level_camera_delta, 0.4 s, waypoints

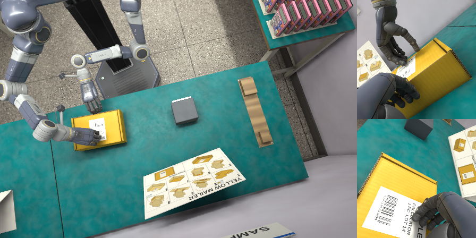R -436 1060 131, -14 99 1, 99 14 -6, 46, tips 15 16 124, 21 77 125, 4 77 125, -12 78 122, -27 80 109. L -451 1119 291, 11 91 -39, -22 41 89, 60, tips 14 -10 124, 21 -84 125, 5 -86 125, -12 -85 122, -28 -87 109. Base. Camera 1937, 0 98 19, 100 0 0

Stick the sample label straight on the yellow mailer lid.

R499510525500500500501t500500500i500500500m500500500r500500500l500500500 L500500500500500500500t500500500i500500500m499499500r500500500l500500500 B500500500
